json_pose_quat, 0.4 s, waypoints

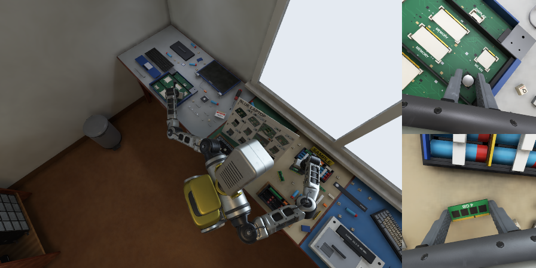R 561 -51 12, 0 0 -100, 63 -78 0, 67. L 35 793 28, 32 39 -87, 77 -64 0, 25. Base. Camera -107 -108 1268, 13 39 -91, 93 -36 -2
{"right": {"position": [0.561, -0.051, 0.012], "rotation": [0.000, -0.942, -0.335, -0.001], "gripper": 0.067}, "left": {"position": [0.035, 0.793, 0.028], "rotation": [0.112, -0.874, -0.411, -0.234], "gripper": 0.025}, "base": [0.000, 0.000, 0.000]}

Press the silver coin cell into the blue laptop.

{"right": {"position": [0.562, -0.052, 0.010], "rotation": [0.002, -0.942, -0.334, -0.001], "gripper": 0.057}, "left": {"position": [0.035, 0.793, 0.034], "rotation": [0.110, -0.872, -0.413, -0.237]}}
